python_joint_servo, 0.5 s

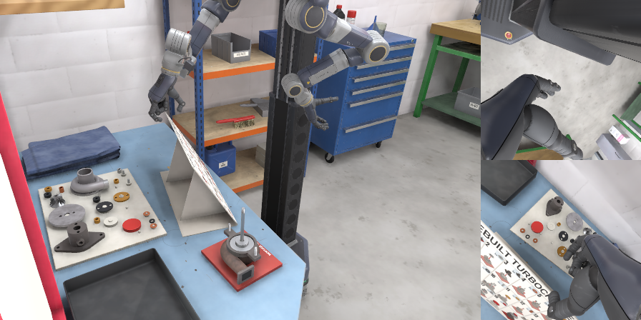R joints -2 43 -47 87 15 -104 54, 469 17 344, -29 2 -96, 95 -8 -29, 37, tips 15 11 113, 15 82 113, 6 43 74, -10 40 66, -22 39 59. L joints -17 -63 -17 120 -1 -103 0, -147 185 270, -91 39 -14, -2 29 96, 96, tips 15 12 123, 21 -106 124, 4 -106 125, -13 -107 122, -28 -104 102. Torso joints 796. Base. Camera 1039 1069 869, -55 -66 -50, -78 63 3
right.servo_j([-0.034, 0.755, -0.820, 1.512, 0.268, -1.816, 0.944])
right.gripper.move(0.037)
right.move_thumb(0.015, 0.011, 0.113)
right.move_index(0.015, 0.082, 0.113)
right.move_middle(0.006, 0.043, 0.074)
right.move_ring(-0.010, 0.040, 0.066)
right.move_little(-0.022, 0.039, 0.059)
left.servo_j([-0.299, -1.094, -0.300, 2.092, -0.009, -1.798, 0.004])
left.gripper.move(0.096)
left.move_thumb(0.015, 0.012, 0.123)
left.move_index(0.021, -0.106, 0.124)
left.move_middle(0.004, -0.106, 0.125)
left.move_ring(-0.013, -0.107, 0.122)
left.move_little(-0.028, -0.104, 0.102)
torso.move(0.796)
base.move(0.000, 0.000, 0.000)

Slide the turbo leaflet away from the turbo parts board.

right.servo_j([-0.035, 0.756, -0.820, 1.511, 0.268, -1.817, 0.945])
right.move_thumb(0.015, 0.011, 0.112)
right.move_little(-0.021, 0.039, 0.059)
base.move(-0.012, -0.008, -0.197)
